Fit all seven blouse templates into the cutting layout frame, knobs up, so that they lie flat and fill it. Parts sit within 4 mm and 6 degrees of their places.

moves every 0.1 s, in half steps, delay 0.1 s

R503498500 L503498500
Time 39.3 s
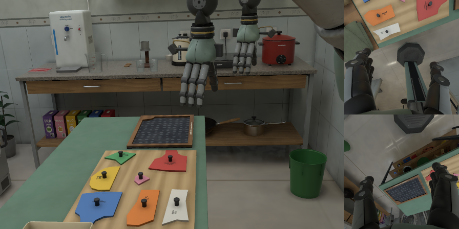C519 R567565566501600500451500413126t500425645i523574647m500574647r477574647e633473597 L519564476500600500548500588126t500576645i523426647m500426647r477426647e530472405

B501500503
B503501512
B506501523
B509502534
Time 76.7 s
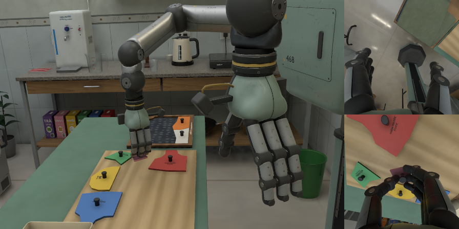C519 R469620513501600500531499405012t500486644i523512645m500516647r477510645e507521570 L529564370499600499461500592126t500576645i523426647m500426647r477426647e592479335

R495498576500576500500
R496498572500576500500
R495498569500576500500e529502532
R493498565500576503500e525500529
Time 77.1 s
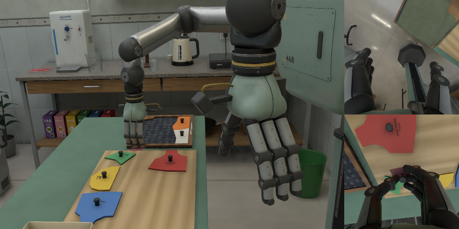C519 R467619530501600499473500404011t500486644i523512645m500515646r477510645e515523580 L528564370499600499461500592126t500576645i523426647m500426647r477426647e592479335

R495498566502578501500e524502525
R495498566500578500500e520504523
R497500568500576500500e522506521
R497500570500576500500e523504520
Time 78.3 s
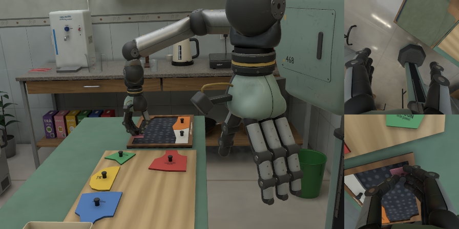C519 R462628574500600499403500526011t500486644i523512645m500515646r477510645e528527592 L528564370500600499461500592126t500576645i523426647m500426647r477426647e592479335

hold
hold
hold
hold
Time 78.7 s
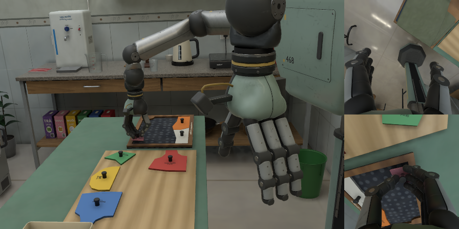C519 R462630574500600500404500527011t500486644i523512645m500515646r477510645e528528592 L528564370500600499461500592126t500576645i523426647m500426647r477426647e592479335

hold
hold
R501496496
hold
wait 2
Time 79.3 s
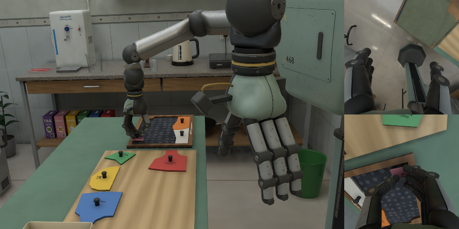C519 R462630574500600500404500526011t500486644i523512645m500515646r477510645e527528592 L528564370500600499461500592126t500576645i523426647m500426647r477426647e592479335

R505500496500498500500
R506504495500494500500t500502500m500494498
R505506496
R502506497
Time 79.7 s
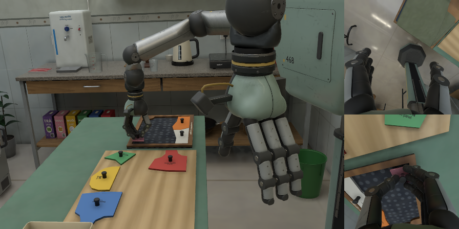C519 R462631573500600500403500524011t500486644i523512645m500515646r477510645e528528592 L528564370500600499461500592126t500576645i523426647m500426647r477426647e592479335

R501508498
R501510498
R500508497
R498504496
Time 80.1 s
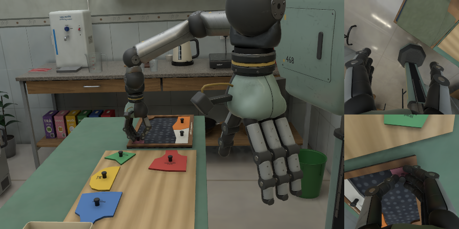C519 R462633573500600500403500524012t500485645i523512645m500515646r477510645e527529591 L528564370500600499461500592126t500576645i523426647m500426647r477426647e592479335

R498502496
hold
Rr500499500
R501498498
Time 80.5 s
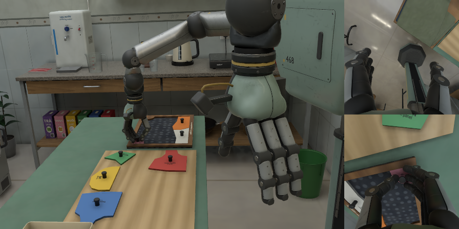C519 R461634572500600500403500524011t500486645i523512645m500514646r477510645e526529590 L528564370500600499461500592126t500576645i523426647m500426647r477426647e592479335

Rt500504498
Ri500499500
Rt500503499m500496499
Rt500501500i500500501m500499500
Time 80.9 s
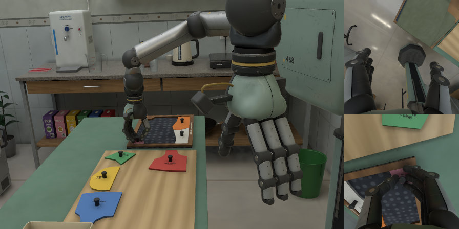C519 R461634572500600500403500524011t500486645i523511645m500514646r477510645e526529590 L528564370500600499461500592126t500576645i523426647m500426647r477426647e592479335

Rt500499500i500501500m500501500r500501500
Rt500499500i500502500
Rt500498500m500501500r500502500
Ri500502500m500501500r500502500
Rt500496500i500504500m500503500r500504500
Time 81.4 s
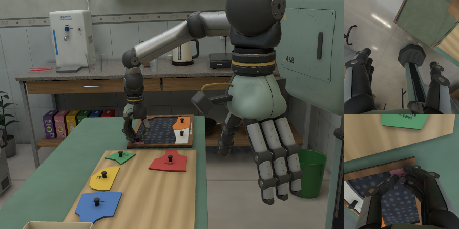C519 R461634572500600500403500524014t500484645i523513646m500516646r477511645e526529590 L528564370500600499461500592126t500576645i523426647m500426647r477426647e592479335

Rt500493500i500507501m500506500r500508501
Rm500506500r500508501
Ri500505501m500504500r500507501
Rm500501500
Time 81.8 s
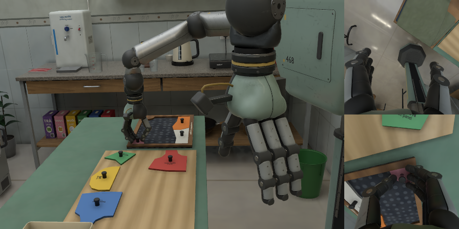C519 R461634572500600500403500524023t500479645i523518646m500520646r477517646e526529590 L528564370500600499461500592126t500576645i523426647m500426647r477426647e592479335

Ri500502500
hold
hold
R501484498t500497500i500504500m500503500r500504500
R502468494
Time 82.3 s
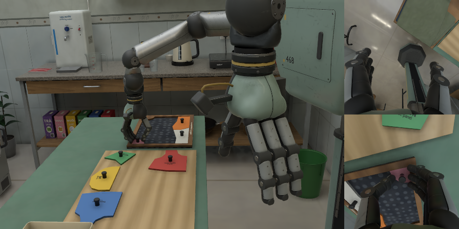C519 R461634572500600500403500524027t500477645i523521647m500522646r477521646e526529590 L528564370500600499461500592126t500576645i523426647m500426647r477426647e592479335

R500450480500494500500t500497500
R496442462500488500500
R488452426500476500500
R482472394500462500500e451484463
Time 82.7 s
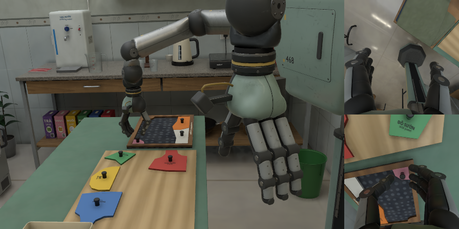C519 R460623566499600499402500517033t500474645i523524647m500525647r477524647e525526590 L529564370499600499461500592126t500576645i523426647m500426647r477426647e592479335

R477486378500450500500
R477494378501444498500
R482498378501440498500
R480496377500436500500e439490424
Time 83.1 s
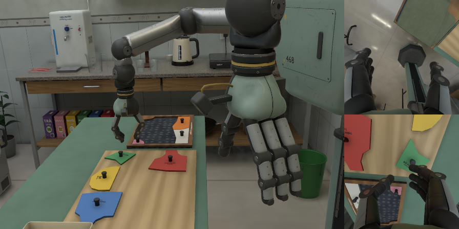C519 R456621543500600499401500484033t500474645i523525647m500525647r477524647e515525581 L528564370500600499461500592126t500576645i523426647m500426647r477426647e592479335

R480496380499434502500e440478417 Le499498502
R480496377499432502500e444482412
R480498380500434500500e448490403
R477498378500434500500
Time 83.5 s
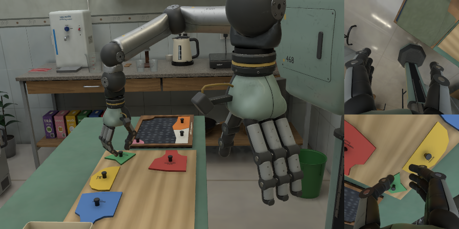C519 R452621513500600499425500434033t500474645i523525647m500525647r477524647e500521558 L529564370499600499461500592126t500576645i523426647m500426647r477426647e592478335

R478496380500436500500
R477496378500438500500
R479500382502446501500
R481500383500450503500
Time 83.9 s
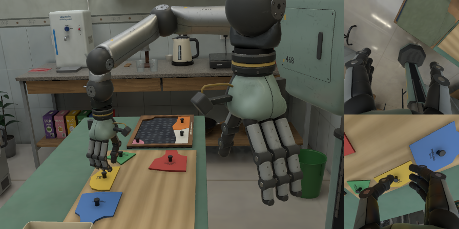C519 R448621489501600499459500409033t500474645i523525647m500525647r477524647e494520540 L528564370500600499461500592126t500576645i523426647m500426647r477426647e593478335

R482508398499460502500
R486518419500472500500
R492524451500484500500
R497522480499492502500
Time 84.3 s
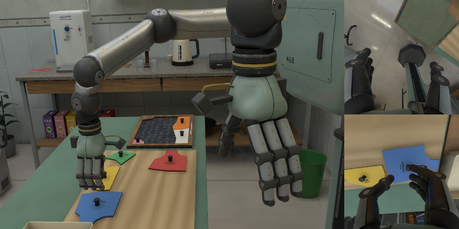C519 R444624464502600500491500400033t500474645i523525647m500525647r477524647e492524513 L529564369499600499461500592126t500576645i523426647m500426647r477426647e593478335

R501514498
R502504504
hold
hold
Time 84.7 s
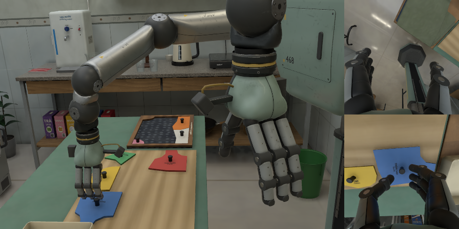C519 R444627463501600499493499400033t500474645i523525647m500525647r477524647e492526512 L529564370499600499461500592126t500576645i523426647m500426647r477426647e593478335

hold
hold
R502498504
R502498507
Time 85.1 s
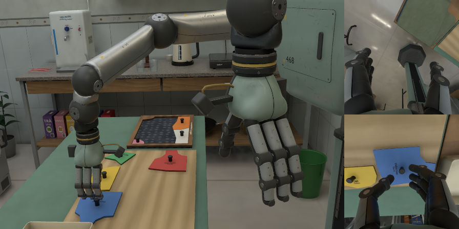C519 R444627463501600499492499400033t500474645i523525647m500525647r477524647e492526512 L529564369499600499461500592126t500576645i523426647m500426647r477426647e593478335

hold
hold
hold
R504506501
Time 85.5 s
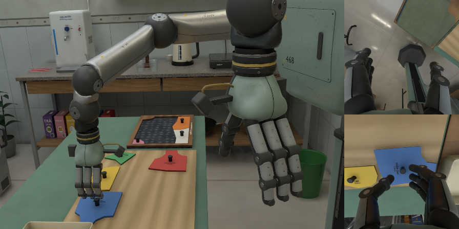C519 R444627464501600499492499400033t500474645i523525647m500525647r477524647e492525513 L529564370499600499461500592126t500576645i523426647m500426647r477426647e593478335

R506514502
R506524502
R504530501
R504526501
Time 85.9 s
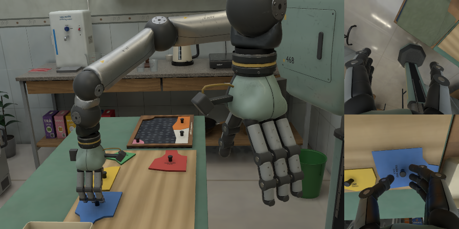C519 R445632464501600499492499400033t500474645i523525647m500525647r477524647e493529512 L529564370499600499461500592126t500576645i523426647m500426647r477426647e593478335

R503518502
hold
hold
hold
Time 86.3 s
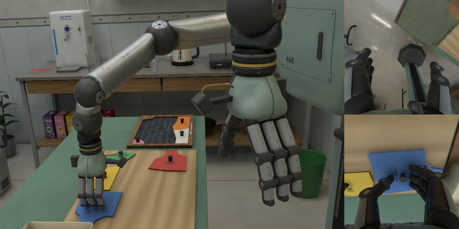C519 R445635464501600499492499400033t500474645i523525647m500525647r477524647e493530511 L529564369499600499461500592126t500576645i523426647m500426647r477426647e593478335

Rt500504500i500497500m500497500r500497500
Rt500507500i500493500m500493500r500493500
Rt500511500i500490500m500490500r500490500
Rt500503500i500499500m500499500r500499500
Rt500505498i500498499m500498499r500498499
